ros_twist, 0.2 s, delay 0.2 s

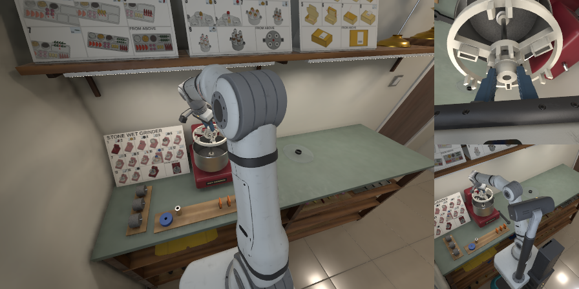R 615 -7 339, 21 -36 -91, 87 49 1, 30. Base. Camera 6 127 731, 75 -21 -63, -27 -96 0

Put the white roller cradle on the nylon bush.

twist: {linear: {x: -0.005, y: -0.003, z: -0.034}, angular: {x: 0.00, y: 0.00, z: 0.04}}
gripper: {position: 0.020}
cmd_vel: {linear: {x: 0.000, y: 0.000}, angular: {z: 0.00}}
